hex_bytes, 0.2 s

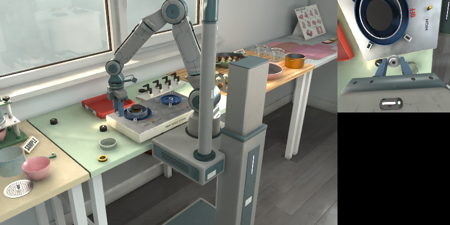R -241 685 1398, 0 100 -1, 59 -1 -81, 36. Base. Camera 795, -1 44 90, 100 1 0

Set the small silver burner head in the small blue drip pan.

A0F7AD70680E80E973C6F800800800
